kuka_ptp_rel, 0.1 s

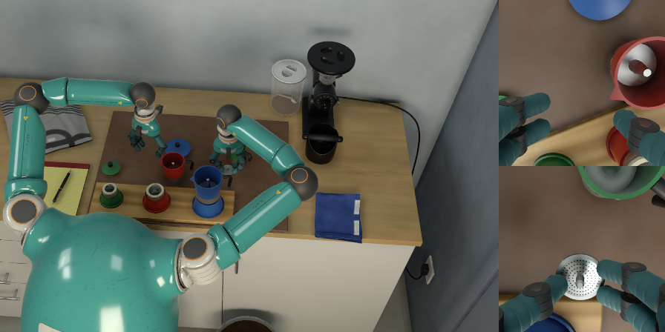R joints 119 71 -80 104 -77 89 -45, 511 -191 76, 1 0 -100, 26 -97 1, 22, tips 0 -20 145, 12 20 147, -12 19 146. L joints 135 53 -87 100 -67 87 -31, 473 54 125, -1 1 -100, -27 -96 0, 50, tips 0 34 145, 12 -33 147, -12 -33 146. Torso joints 381. Base. Camera -628 -481 1551, 61 12 -78, 24 -97 4

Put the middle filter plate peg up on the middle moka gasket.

R: PTP_REL {A1 2.53, A2 -1.37, A3 1.02, A4 0.31, A5 2.04, A6 1.91, A7 2.62}
R: GRIP(7.6)
L: PTP_REL {A1 -1.16, A2 -0.10, A3 -0.35, A4 -4.36, A5 -0.89, A6 0.45, A7 -4.38}
L: GRIP(49.6)
